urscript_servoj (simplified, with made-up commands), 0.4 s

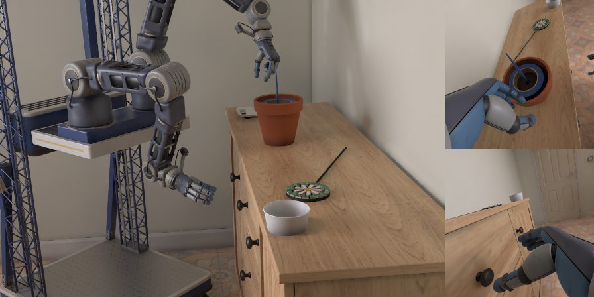R joints -1 82 9 127 8 -109 64, 651 -59 710, 77 53 -35, 60 -78 15, 74, tips 13 -4 105, 18 82 105, 3 83 105, -10 84 102. L joints 14 14 -17 115 41 45 -55, 601 263 1000, -24 -24 -94, -97 6 23, 14, tips 12 -20 104, 13 -57 105, 5 -37 62, -8 -34 56. Torso joints 488. Camera 1846 -1335 1369, -64 71 -29, 75 66 -4
right: servoj([-0.0211, 1.4262, 0.1632, 2.2175, 0.1326, -1.8945, 1.1246])
right: rq_move(20)
right: set_thumb([0.013, -0.004, 0.105])
right: set_index([0.018, 0.082, 0.105])
right: set_middle([0.003, 0.083, 0.105])
right: set_ring([-0.010, 0.084, 0.102])
left: servoj([0.2485, 0.2402, -0.2992, 2.0157, 0.7072, 0.7774, -0.9627])
left: rq_move(210)
left: set_thumb([0.012, -0.020, 0.104])
left: set_index([0.013, -0.057, 0.105])
left: set_middle([0.005, -0.037, 0.062])
left: set_ring([-0.008, -0.034, 0.056])
set_torso([0.488])

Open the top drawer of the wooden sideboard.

right: servoj([-0.0237, 1.6001, 0.1067, 1.9872, -0.0706, -1.9254, 1.2489])
right: set_thumb([0.013, -0.004, 0.104])
right: set_index([0.018, 0.083, 0.105])
right: set_ring([-0.011, 0.083, 0.102])
left: set_index([0.013, -0.058, 0.105])
left: set_ring([-0.008, -0.034, 0.055])
